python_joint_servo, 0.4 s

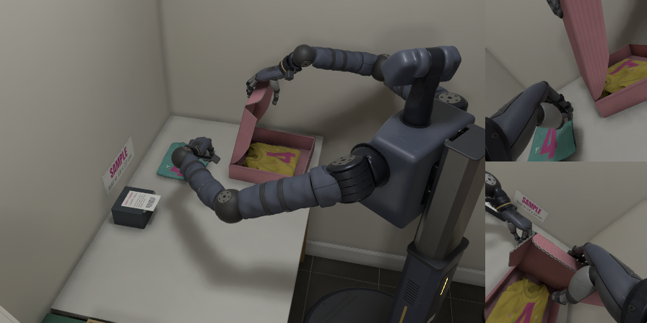R joints 86 24 -73 91 60 -69 37, 624 4 306, 13 7 -99, 85 50 14, 75, tips 15 2 125, 21 92 126, 4 93 125, -12 93 122, -28 93 108. L joints 58 41 -61 59 -56 49 114, 672 212 117, 15 -40 -90, -53 73 -42, 0, tips 15 -41 124, 21 -51 126, 4 -49 125, -12 -51 122, -28 -53 109. Torso joints 677. Base. Camera -474 1068 1264, 58 -51 -63, -66 -75 0
right.servo_j([1.498, 0.415, -1.267, 1.589, 1.043, -1.199, 0.646])
right.gripper.move(0.075)
right.move_thumb(0.015, 0.002, 0.125)
right.move_index(0.021, 0.092, 0.126)
right.move_middle(0.004, 0.093, 0.125)
right.move_ring(-0.012, 0.093, 0.122)
right.move_little(-0.028, 0.093, 0.108)
left.servo_j([1.014, 0.718, -1.062, 1.038, -0.971, 0.856, 1.995])
left.gripper.move(0.000)
left.move_thumb(0.015, -0.041, 0.124)
left.move_index(0.021, -0.051, 0.126)
left.move_middle(0.004, -0.049, 0.125)
left.move_ring(-0.012, -0.051, 0.122)
left.move_little(-0.028, -0.053, 0.109)
torso.move(0.677)
base.move(0.000, 0.000, 0.000)

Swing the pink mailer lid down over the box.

right.servo_j([1.465, 0.491, -1.264, 1.724, 1.021, -1.218, 0.701])
right.move_thumb(0.015, 0.002, 0.124)
right.move_middle(0.005, 0.092, 0.125)
right.move_ring(-0.012, 0.092, 0.121)
left.servo_j([1.014, 0.719, -1.062, 1.039, -0.972, 0.855, 1.996])
left.move_thumb(0.015, -0.044, 0.123)
left.move_index(0.020, -0.048, 0.125)
left.move_little(-0.028, -0.054, 0.109)
